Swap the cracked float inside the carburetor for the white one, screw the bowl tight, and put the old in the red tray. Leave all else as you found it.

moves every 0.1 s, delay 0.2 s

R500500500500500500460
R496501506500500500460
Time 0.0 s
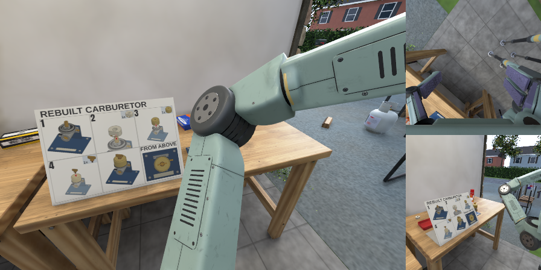C532 R575545269511599504456508411120e507530315 E479531

R490503516500500500460
R482505528500500501460
R477506536500499501460e467512511
R473506542499499501460e456510509
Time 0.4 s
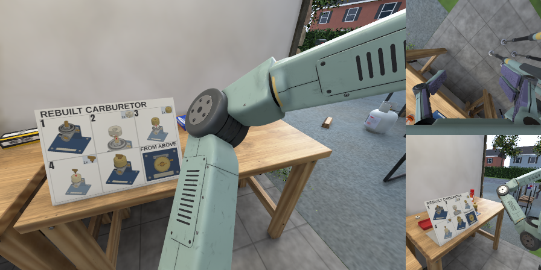C532 R571546276511599504456508411097e502533318 E479531

R471507544500500501460e454508505
R471508545500500501465e454508502
R472508544500499502500e457506498
R471507545e459505495
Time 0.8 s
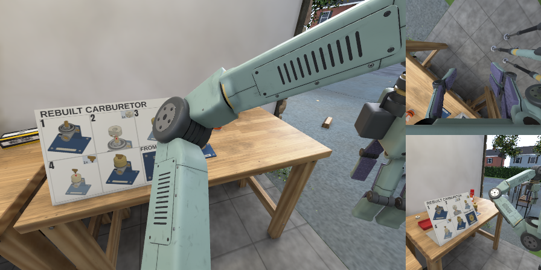C532 R559549295510599503456507410061e483538321 E479531

R471507545500499502500e462504493
R471508546e465504492
R471508544500499502500e469504492
R472507544e473503491
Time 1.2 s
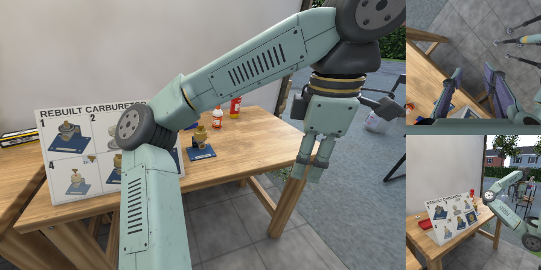C532 R546553314508600502457505410044e466540319 E479531

R472507544e477502491
R471508545500500502500e480503492
R471508545500499502500e485502494
R472507545e488502495
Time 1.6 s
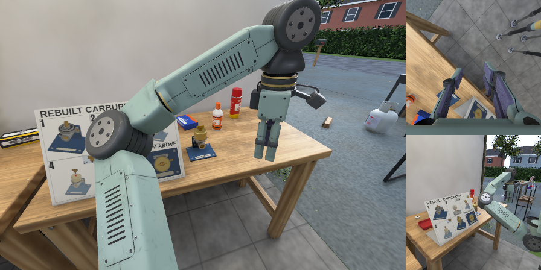C532 R534556334506600501457504410044e455542315 E479531

R471507546501499501500e490501495
R472507545e494501497
R472507544500499502500e498500499
R472507545e502500501
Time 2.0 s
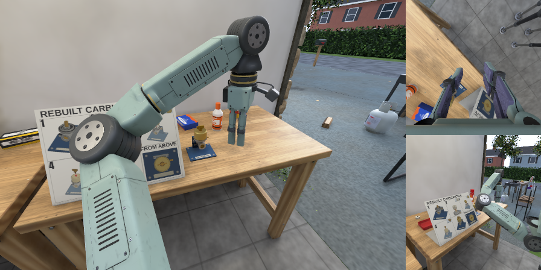C532 R521559353504600501459503409044e451543313 E479531

R473506545e505500503
R473506545501500502500e508500504
R473506545e511500506
R473506545501499502500e515500507
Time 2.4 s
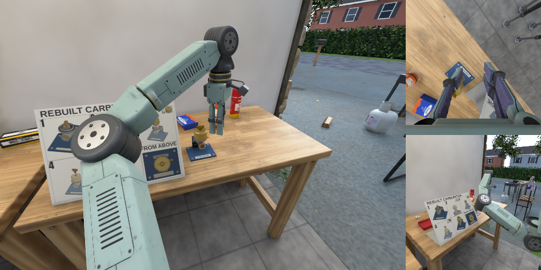C532 R508562373502600499459500409044e453543315 E479531

R473506544
R477505539
R483503531501500501500
R490502520
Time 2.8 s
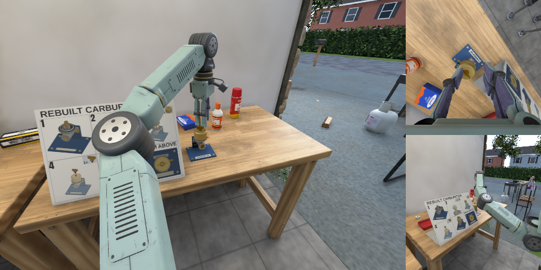C532 R497565391501600499460500408044e461544319 E479531

hold
hold
R501499500
hold
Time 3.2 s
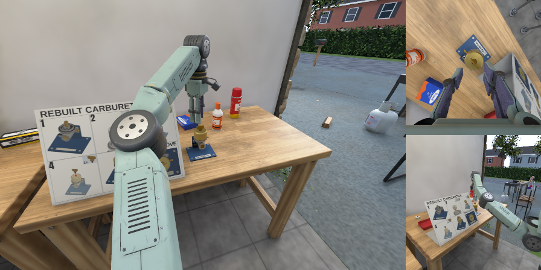C532 R494565396501600499460500408044e465544320 E479531

hold
R501500500500498500478
R501502500500492500500
R502503499500485500500
R501504498500481500500
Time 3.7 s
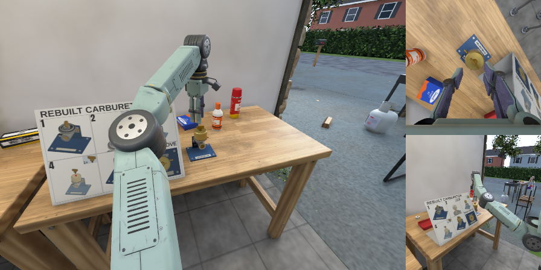C532 R494565396500600500462500407041e464544320 E479531

R501504498500480500500
R501505499500481500500
R502505499500481500500
R501505499500481500500
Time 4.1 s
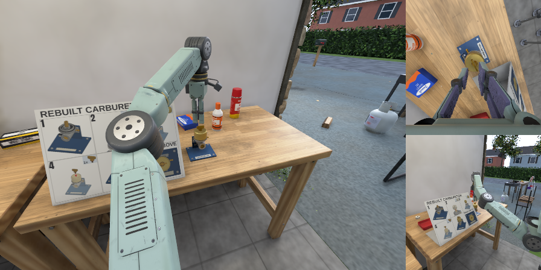C532 R494567395500600500489500401022e463544320 E479531

R501504499500480500496
R501505499500482500500
R501507499500485500500
R500511499500490500500
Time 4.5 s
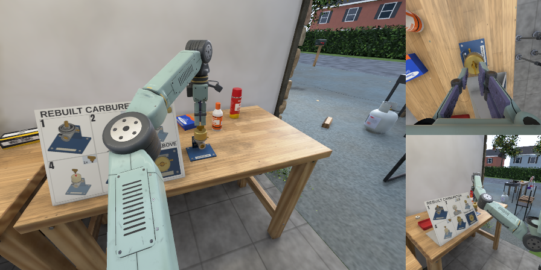C532 R495569395500600500518500402018e461545319 E479531

R500512499
R501508500
R500503500
hold
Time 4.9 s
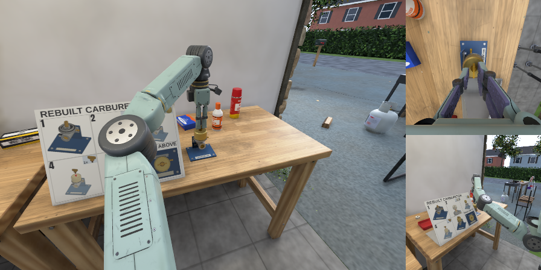C532 R495573394500600500530500404018e459547319 E479531

R500500500500500500482
hold
hold
hold
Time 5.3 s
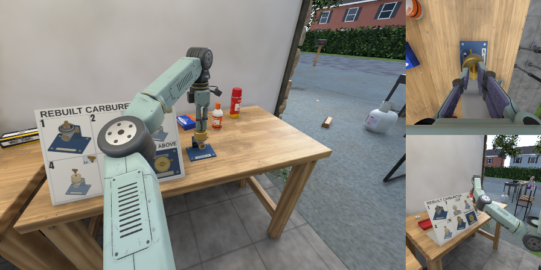C532 R495574395500600500530500404013e459547319 E479531

hold
hold
hold
hold
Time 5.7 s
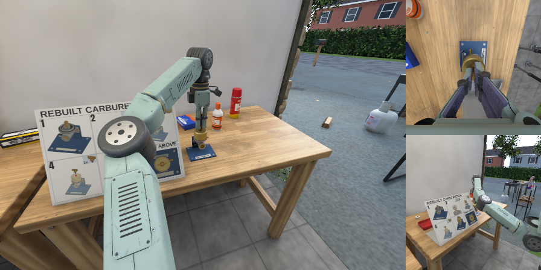C532 R495574394500600500529500404003e459547319 E479531

hold
hold
R499499500500478500500
R499499500500456500500
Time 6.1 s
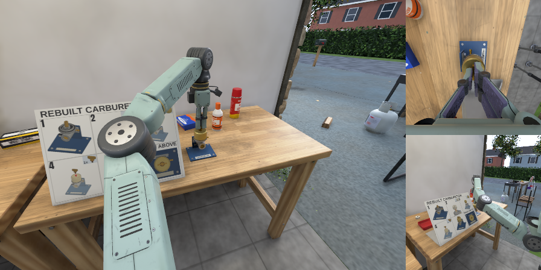C532 R495574394500600500529500404003e458547319 E479531

R499499500500447500500
R500499500500446500500
R500499500500446500500
R500499500500446500500
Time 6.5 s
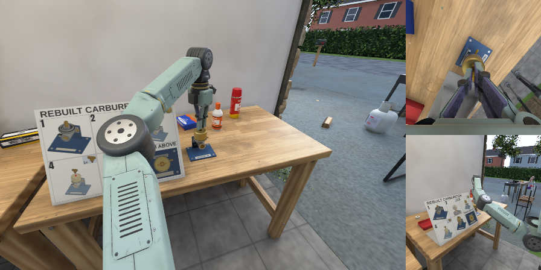C532 R495574394500600500585500448003e459545319 E479531

R500498500500447500500
R500498500500447500500
R500498500500445500500
R500498500500446500500
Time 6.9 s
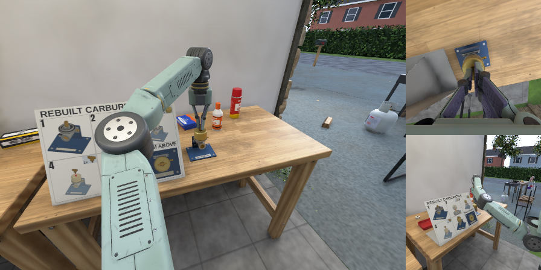C532 R495574394500600500597500525003e459543318 E479531

R500498500500447500500
R500498500500446500500
R500497500500445500500
R500497500500446500500
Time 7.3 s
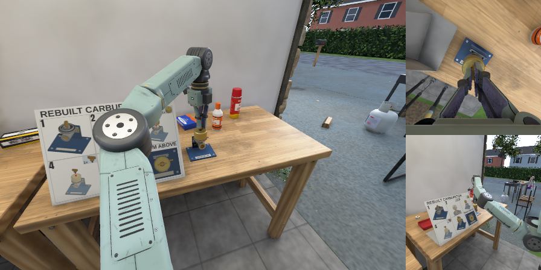C532 R495574394500600500550500587003e459541317 E479531

R500497500500445500500
R501497500500446500500
R501497500500446500500
R501497500500450500500
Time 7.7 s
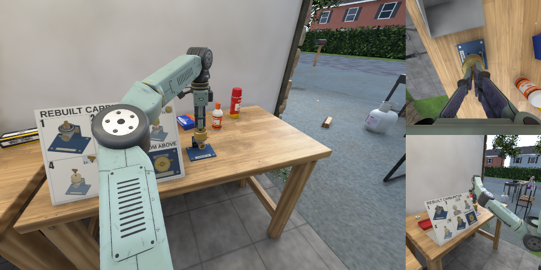C532 R495574394500600500472500596003e460538315 E479531

R500497500500468500500
R500497500500487500500
hold
hold
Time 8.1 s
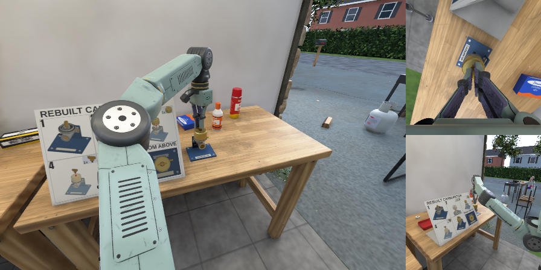C532 R495573394500600500430500571003e460537314 E479531

R501497500500501500513
hold
hold
R500500500
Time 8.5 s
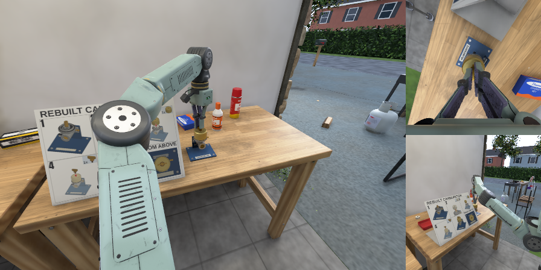C532 R495573394500600500430500571009e460536315 E479531

hold
hold
R500501500500504500520
R500501500500523500500
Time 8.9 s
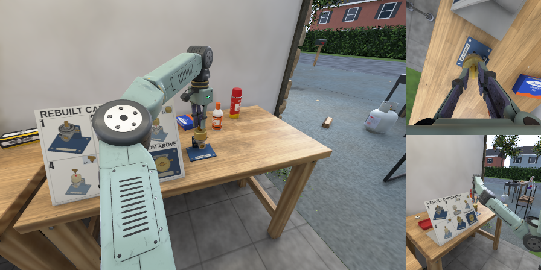C532 R495573394500600500430500572019e461536315 E479531

R500500500500544500500
R500500500500554500500
R500500500500556500500
R500500500500557500500
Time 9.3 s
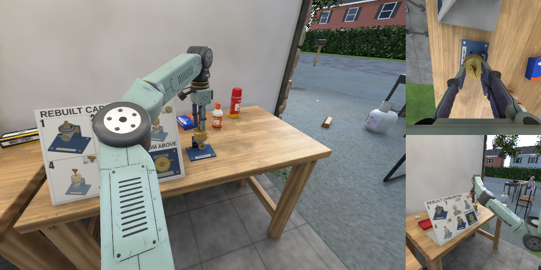C532 R495573394500600500477500597039e460538316 E479531

R500500500500555500500
R500500500500556500500
R500501500500556500500
R500501500501556500500
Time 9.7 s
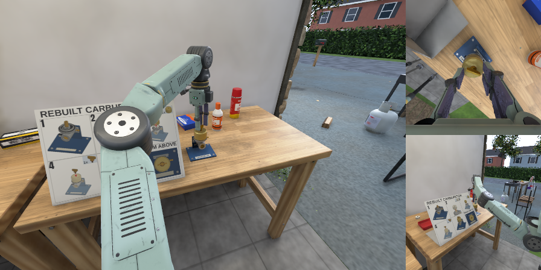C532 R495573394500600500557500582039e460541317 E479531

R500500500501556500500
R499500500500555500500
R500500500500557500500
R500500500500555500500
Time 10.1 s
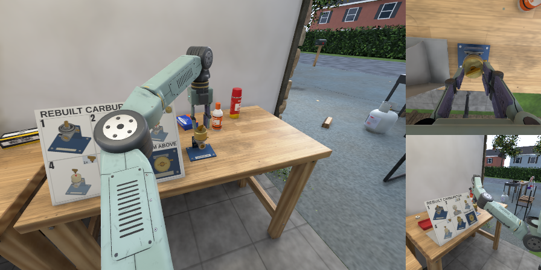C532 R495573394500600500599500512039e459543318 E479531

R500500500500556501500
R500501500500555501500
R501501500500556500500
R500500500500557500500
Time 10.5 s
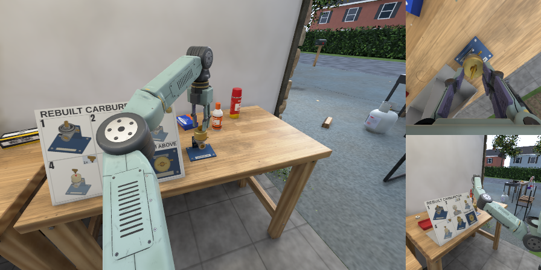C532 R495573394500600500577500436039e459545319 E479531

R500500500500555500500
R500500500500555500500
R500500500500555500500
R500500500500557500500
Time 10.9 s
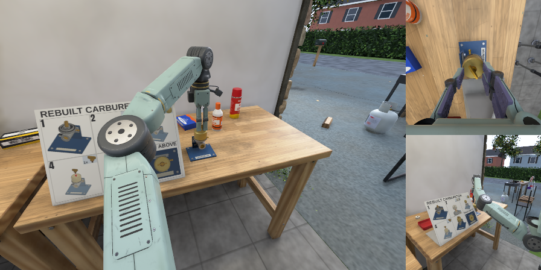C532 R495573394500600500504500400039e459547319 E479531

R500500500500555500500
R500500500500556500500
R500501500500556500500
R500501500500556500500
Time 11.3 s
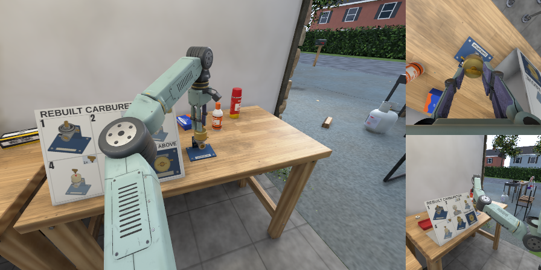C532 R495573394500600500428500431039e459548320 E479531

R500500500500556500500
R500500500500555500500
R500500500500552501500
R500500500500533501500
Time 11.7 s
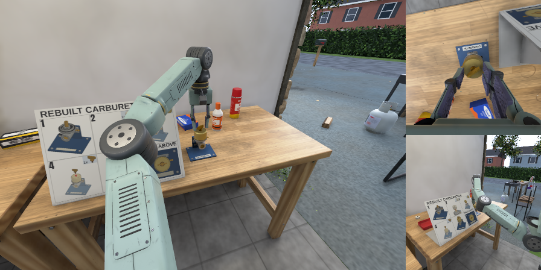C532 R495573394501600500400501507039e459549320 E479531

hold
hold
R500500500500500500473
hold
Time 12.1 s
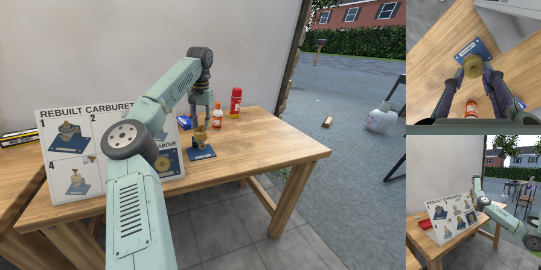C532 R495573394500600500406500535039e459549321 E479531

hold
hold
hold
hold
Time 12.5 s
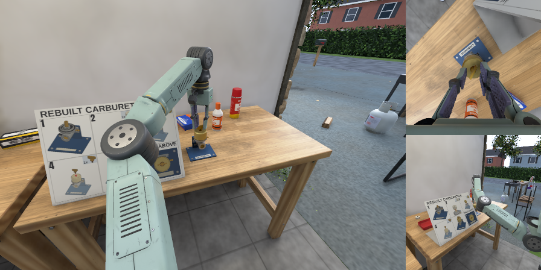C532 R495573394500600500407500536020e459549321 E479531

R501500500500496500487
R501500500500477500500
R501500500500456499500
R501500500500446499500
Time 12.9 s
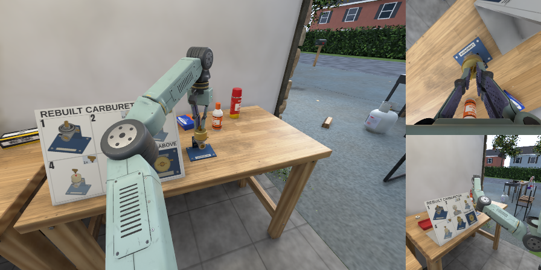C532 R495573394500600500402500522007e459549320 E479531

R500499500500445500500e501500500
R500499500500444500500
R500499500500444500500
R500499500500444500500
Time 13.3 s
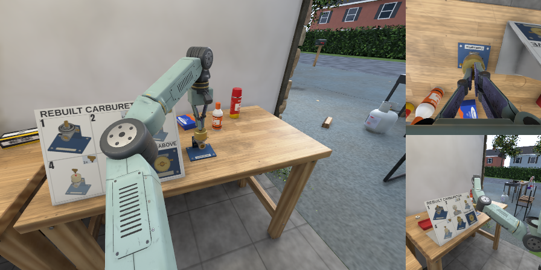C532 R495573394500600500417500444003e459548320 E479531

R500499500500444500500
R500499500500444500500
R500499500500443500500
R500499500500445500500
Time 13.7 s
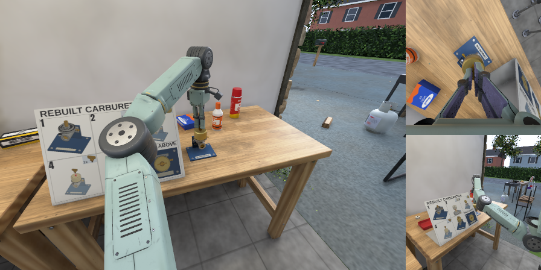C532 R495573394500600500487500401003e459547319 E479531

R500499500500445500500
R500498500500445500500
R500498500500444500500
R500498500500444500500
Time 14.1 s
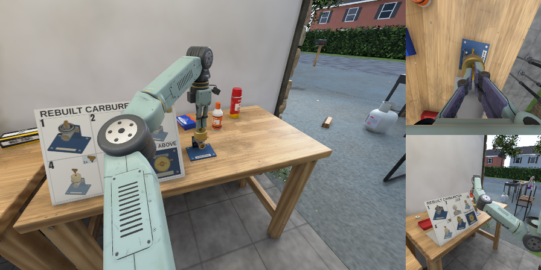C532 R495573394500600500564500423003e459545319 E479531

R500498500500443500500
R500498500500444500500
R500498500500444500500
R500498500500444500500
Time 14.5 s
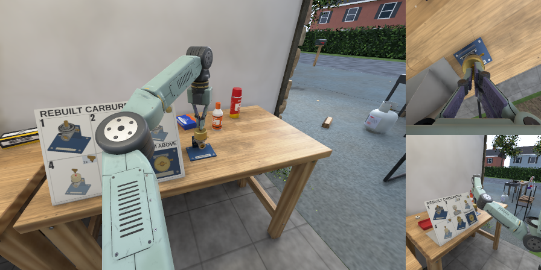C532 R495573394500600500600500496003e459543318 E479531

R500498500500444500500
R500498500500444500500e501497500
R500498500500444500500
R500498500500445500500
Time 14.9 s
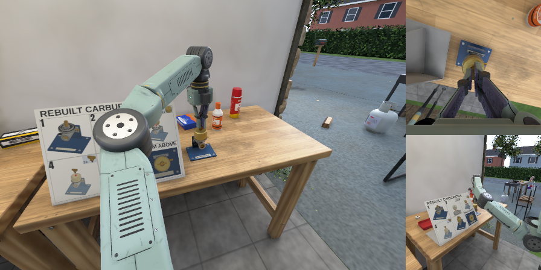C532 R495573394500600500570500572003e459542317 E479531

R500498500500444500500
R500497500500444500500
R500497500500444500500
R500497500500443500500
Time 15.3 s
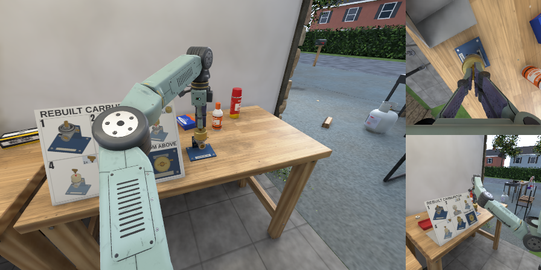C532 R495573394500600500495500600003e459539316 E479531

R500497500500449500500
R500497500500467500500
hold
R500497500500498500500
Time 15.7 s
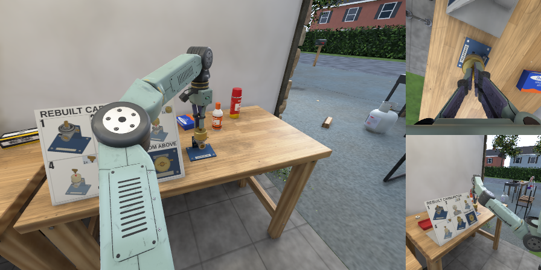C532 R495573394500600500432500573003e460537315 E479531

hold
R500497500500500500513
hold
hold
hold
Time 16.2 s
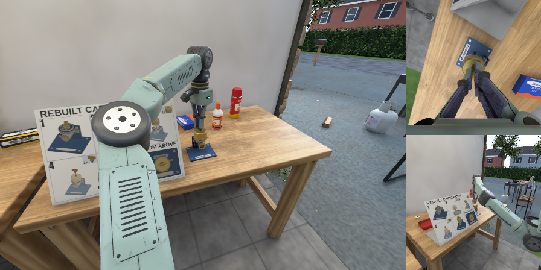C532 R495573394500600500430500571007e460537315 E479531

R500501500500504500521
R500501500500523500500
R500501500500544500500
R500501500500554500500
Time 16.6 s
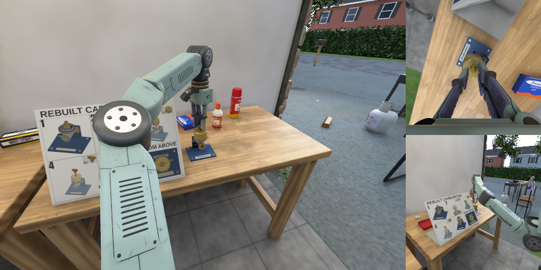C532 R495572394500600500435500576026e460537315 E479531

R500500500500557500500
R500500500500556500500
R500500500500556500500
R500500500500557500500
